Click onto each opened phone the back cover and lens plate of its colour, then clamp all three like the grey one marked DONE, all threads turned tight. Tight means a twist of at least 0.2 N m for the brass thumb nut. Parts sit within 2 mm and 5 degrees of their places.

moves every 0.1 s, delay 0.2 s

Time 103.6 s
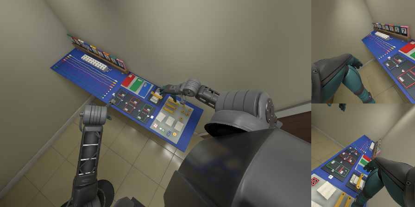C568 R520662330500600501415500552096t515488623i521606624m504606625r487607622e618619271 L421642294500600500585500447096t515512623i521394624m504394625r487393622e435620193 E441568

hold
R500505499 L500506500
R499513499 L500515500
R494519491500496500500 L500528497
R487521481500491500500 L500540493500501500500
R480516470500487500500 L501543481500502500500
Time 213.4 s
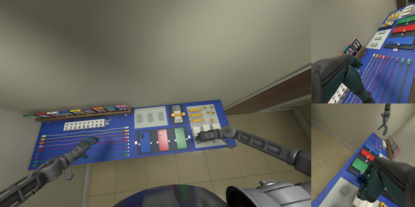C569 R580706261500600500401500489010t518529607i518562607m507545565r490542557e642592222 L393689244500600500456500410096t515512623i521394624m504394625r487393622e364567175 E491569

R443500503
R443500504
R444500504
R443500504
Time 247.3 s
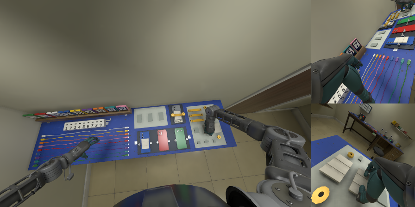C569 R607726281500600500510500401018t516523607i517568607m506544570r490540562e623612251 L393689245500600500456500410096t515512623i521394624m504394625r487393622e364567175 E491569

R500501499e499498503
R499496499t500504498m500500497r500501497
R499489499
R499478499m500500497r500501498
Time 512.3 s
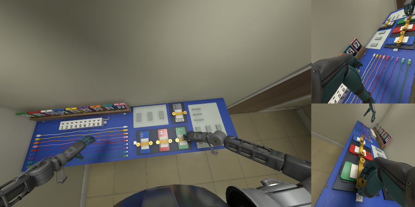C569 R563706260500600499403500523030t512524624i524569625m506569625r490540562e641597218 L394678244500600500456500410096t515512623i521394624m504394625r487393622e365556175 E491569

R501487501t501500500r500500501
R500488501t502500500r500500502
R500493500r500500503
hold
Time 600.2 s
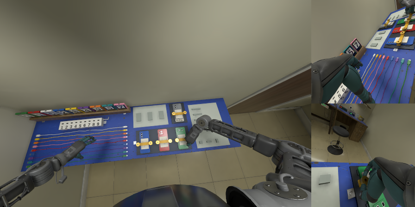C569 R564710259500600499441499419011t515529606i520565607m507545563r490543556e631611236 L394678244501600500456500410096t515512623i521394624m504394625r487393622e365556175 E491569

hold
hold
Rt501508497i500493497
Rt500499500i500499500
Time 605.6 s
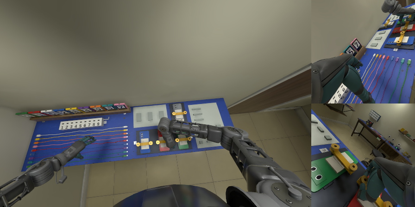C569 R527710255500600500538500408010t517529606i518563606m507543570r490540562e593632255 L394678244500600500456500410096t515512623i521394624m504394625r487393622e365556175 E491569

R501500499500508500500t502513494i499486493m500500497
R502500500500508500500t502512495i499487494m500500497r500501498
R500500499500509500500t503510495i502488494m500500497r500501498
R500500499500509500500t504509495i502489495m500501498
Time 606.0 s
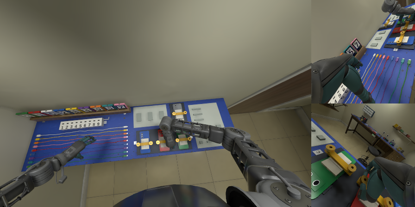C569 R527710256500600499527500404009t515529606i518563607m507543566r490541558e595632254 L394678244500600500456500410096t515512623i521394624m504394625r487393622e365556175 E491569

R500500499500509500500t504508496r500501499
R500500499500509500500i501490496m500502499r500501499
R500500499500508500500t504507496m500501499
R500501499500509500500i501491496
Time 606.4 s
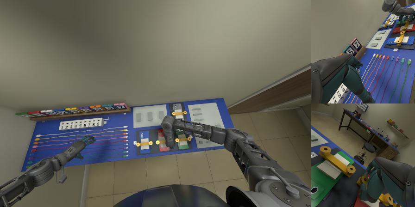C569 R527710256500600500515500401010t514529606i518564608m507544563r490542556e597632252 L394678244500600500456500410096t515512623i521394624m504394625r487393622e365556175 E491569

R500501499500509500500t505508496
R500500499500508500500
R502500500500505500500i502490495
hold
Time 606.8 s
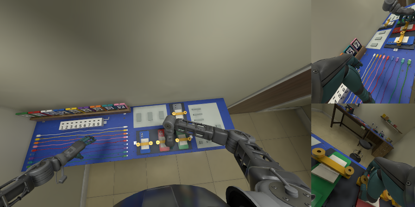C569 R526710255499600499504499400011t515529606i518564608m507545562r490543556e599633250 L394678244500600500456500410096t515512623i521394624m504394625r487393622e365556175 E491569

hold
Rt502504498i501495498
Rt500499500i499500500
Rt500498500i500502500
Rt500495501i499504500
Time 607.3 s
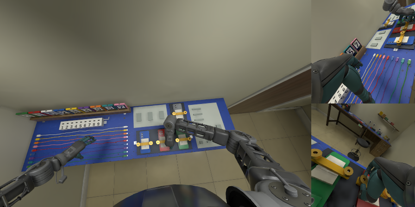C569 R526710256499600499499499400011t515529606i518564608m507545562r490543556e600632250 L394678244500600500456500410096t515512623i521394624m504394625r487393622e365556175 E491569

Rt501492501i499508499m500499503r500499502
Rt502492500i499508500m500498507r500499505
R500500500t502496499i500504500m500498508r500499505
Rt502500499i500501500m500499507r500499505
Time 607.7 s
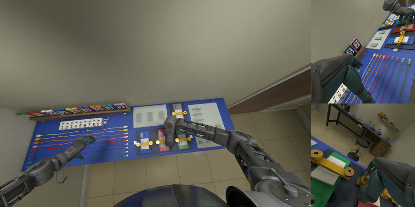C569 R527710255500600499499499400018t514524607i517568608m507545563r490543556e600632250 L394678244500600500456500410096t515512623i521394624m504394625r487393622e365556175 E491569

R500496500m500501505r500499505
R500488500r500499505
R505481501t500501500m500501502
R512477502
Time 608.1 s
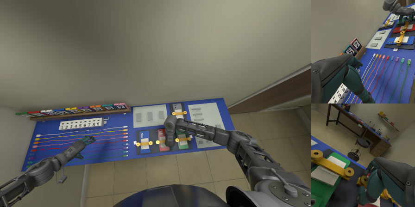C569 R527710255499600499499499400023t517520606i517573607m507543572r490541562e600632250 L394678244500600500456500410096t515512623i521394624m504394625r487393622e365556175 E491569

R520478503
R526479503
R533482504
R540485505
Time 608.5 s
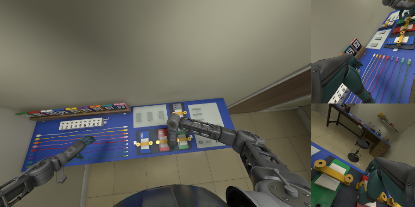C569 R531701256499600500499500400022t517521606i517573607m507544574r490540566e606628250 L394678244501600500456500410096t515512623i521394624m504394625r487393622e365556175 E491569

R547486506
R552485507
R555484507
R555484507
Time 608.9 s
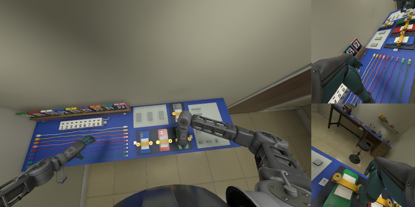C569 R548694258499600500499500400022t517521606i517573607m507544574r490540566e620619247 L394678244501600500456500410096t515512623i521394624m504394625r487393622e365556175 E491569

R554484507500501500500
R554484507
R553484507
R551485507
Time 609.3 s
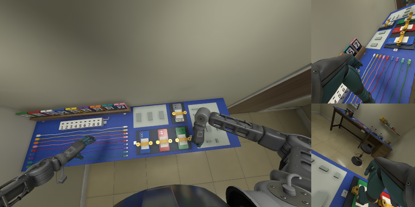C569 R571687261499600500499500400022t517521606i517573607m507544574r490540566e634602242 L394678244501600500456500410096t515512623i521394624m504394625r487393622e365556175 E491569

R543488505
R531492504
R517495502
R507498501
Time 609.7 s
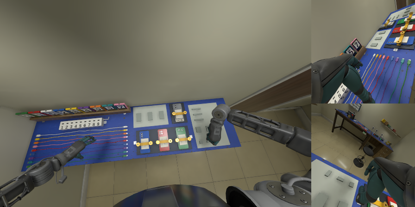C569 R592681263499600500499500400022t517521606i517573607m507544574r490540566e642586237 L394678244501600500456501410096t515512623i521394624m504394625r487393622e365556175 E491569

hold
hold
hold
hold
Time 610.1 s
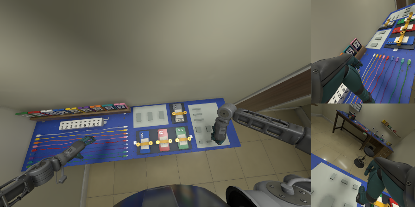C569 R596679264499600500499500400022t517521606i517573607m507544574r490540566e643582236 L394678244500600500456500410096t515512623i521394624m504394625r487393622e365556175 E491569

hold
hold
hold
hold
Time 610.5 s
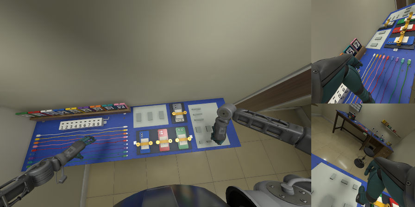C569 R596679264499600500499500400022t517521606i517573607m507544574r490540566e643582236 L394678244500600500456500410096t515512623i521394624m504394625r487393622e365556175 E491569

hold
hold
hold
hold
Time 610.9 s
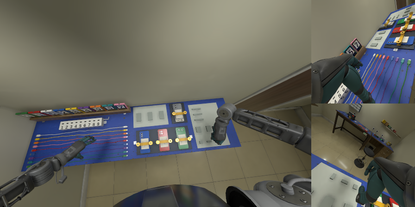C569 R596679264499600500499500400022t517521606i517573607m507544574r490540566e643582236 L394678244500600500456500410096t515512623i521394624m504394625r487393622e365556175 E491569

done
